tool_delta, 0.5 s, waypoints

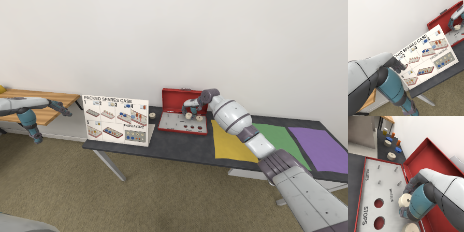R 109 627 633, 0 100 0, -73 0 68, 40, tips 22 27 153, 30 88 154, 6 89 154. L -499 376 323, 0 100 0, -14 0 -99, 119, tips 21 13 152, 30 -130 154, 6 -130 154. Base. Head 8 45. Camera 1490, 0 71 71, 100 0 0

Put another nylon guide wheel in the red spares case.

R501499513500500500485t502522495i499485496m500492498 L500500500
